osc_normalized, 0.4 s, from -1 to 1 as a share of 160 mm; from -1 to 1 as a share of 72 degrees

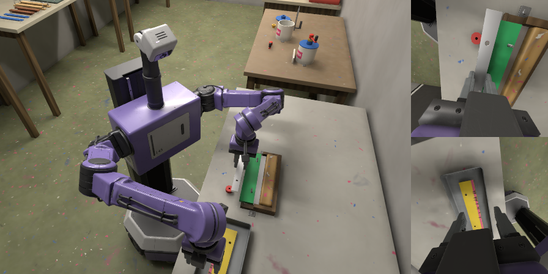R 610 -240 135, 0 0 -100, -87 -50 0, 64. L 418 111 80, 0 0 -100, 84 55 0, 23. Base. Camera 822 -431 871, -53 48 -70, 66 75 1

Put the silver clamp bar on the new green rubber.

[0.000, 0.000, 0.000, 0.000, 0.000, 0.000, -0.37, 0.165, 0.115, -0.068, 0.000, 0.001, 0.003, 0.98, 0.000, 0.000, 0.000]
